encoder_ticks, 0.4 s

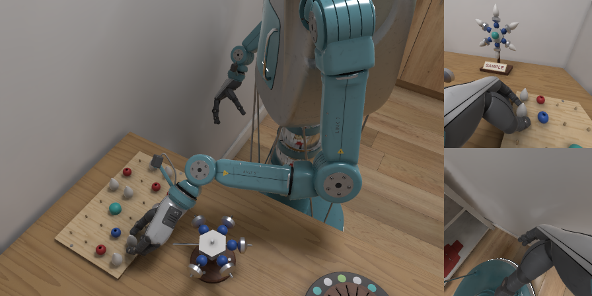R joints -18 26 -16 72 82 -28 3, 195 -227 562, -16 77 -61, 78 -28 -56, 96, tips 15 -12 123, 21 106 124, 4 106 125. L joints -2 24 -10 104 -29 -60 128, 482 382 786, 71 -10 -69, -13 -99 0, 16, tips 15 -25 124, 16 -68 125, 6 -43 74. Torso joints 317. Base. Camera 333 858 1598, -7 -67 -74, -99 10 0
1838,2348,1871,2863,2983,1726,2086,96,15,-12,123,21,106,124,4,106,125,2023,2321,1933,3231,1722,1362,3499,16,15,-25,124,16,-68,125,6,-43,74,317,0,0,2048

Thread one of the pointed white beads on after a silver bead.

1837,2348,1871,2863,2982,1726,2086,96,15,-12,123,21,106,124,4,106,125,2023,2321,1933,3231,1723,1361,3499,9,15,-30,124,16,-64,125,6,-43,74,317,0,0,2048
